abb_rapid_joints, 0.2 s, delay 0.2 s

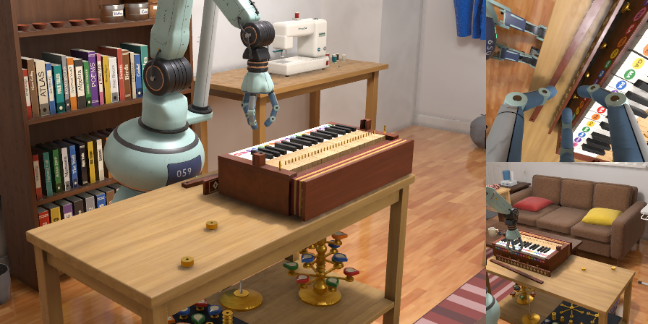R joints -4 -3 127 -1 46 11, 322 24 148, 0 0 -100, 99 -11 0, 39, tips 0 -27 147, 24 14 146, -23 14 146. Torso joints 162. Base. Camera 1544 -1339 602, -65 70 -30, 73 68 -1
MoveAbsJ [-4.3,-3.4,126.5,-1.2,45.9,11.3], vmax, fine, tool0;
g_MoveTo 38.5;
Set_thumb [0.0,-27.2,146.6];
Set_index [23.9,13.7,146.4];
Set_middle [-23.3,13.6,146.4];
Set_torso [161.7];
Set_base [0.0,0.0,0.0];

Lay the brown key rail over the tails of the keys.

MoveAbsJ [-4.2,6.2,133.9,-1.8,29.0,11.9], vmax, fine, tool0;
g_MoveTo 39.0;
Set_thumb [0.0,-27.4,146.3];
Set_index [24.3,13.8,146.4];
Set_middle [-23.4,13.8,146.3];
Set_base [0.0,-0.2,0.0];
